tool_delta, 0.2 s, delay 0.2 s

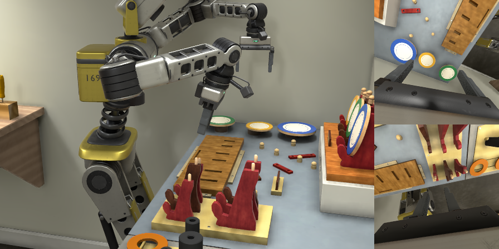R 45 394 1185, -25 97 6, -24 0 -97, 37. L 250 348 1744, 0 100 0, -100 0 5, 110. Base. Camera 640, 0 31 95, 100 0 0

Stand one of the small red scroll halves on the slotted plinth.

R516497564500500500492 L452464500500500500500 B500500500
